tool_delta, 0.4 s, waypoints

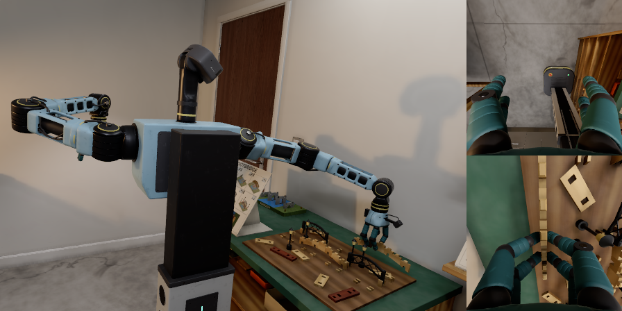R 571 494 1114, 0 100 0, -86 0 -51, 2, tips 18 -10 130, 19 9 130, -19 9 130, -19 -9 130. L -528 288 1276, 0 100 0, 86 0 51, 112, tips 19 66 131, 19 -66 131, -19 -66 131, -19 66 131. Base. Camera 567, 2 18 98, 100 -9 0

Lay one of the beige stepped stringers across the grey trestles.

R501500498499500500498t500515493i500477488m500479489r500521489 L501501500500500500500 B500500500
